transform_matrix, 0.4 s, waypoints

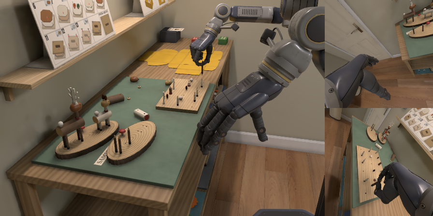R 382 -383 108, 6 5 -100, 76 65 7, 0, tips 18 37 106, 19 54 108, 6 44 67, -10 40 59, -21 40 53. L 374 379 234, 0 0 -100, -99 -17 0, 96, tips 15 12 123, 21 -106 124, 4 -106 125, -13 -107 122, -28 -104 102. Base. Camera 475 897 565, 5 -89 -45, -100 -4 -3
right matrix: -0.651 0.757 0.057 0.382 0.759 0.649 0.048 -0.383 -0.001 0.075 -0.997 0.108; gripper: 0.000; thumb: 0.018 0.037 0.106; index: 0.019 0.054 0.108; middle: 0.006 0.044 0.067; ring: -0.010 0.040 0.059; little: -0.021 0.040 0.053
left matrix: 0.168 -0.986 -0.001 0.374 -0.986 -0.168 -0.003 0.379 0.002 0.002 -1.000 0.234; gripper: 0.096; thumb: 0.015 0.012 0.123; index: 0.021 -0.106 0.124; middle: 0.004 -0.106 0.125; ring: -0.013 -0.107 0.122; little: -0.028 -0.104 0.102
base: 0.000 0.000 0.000

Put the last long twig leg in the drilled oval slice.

right matrix: -0.650 0.757 0.058 0.416 0.760 0.649 0.049 -0.321 0.000 0.076 -0.997 0.123; thumb: 0.018 0.040 0.104; index: 0.019 0.049 0.106; middle: 0.006 0.044 0.063; ring: -0.010 0.041 0.057; little: -0.021 0.041 0.052
left matrix: 0.168 -0.986 -0.002 0.374 -0.986 -0.168 -0.003 0.380 0.003 0.002 -1.000 0.234
base: 0.000 0.001 0.000
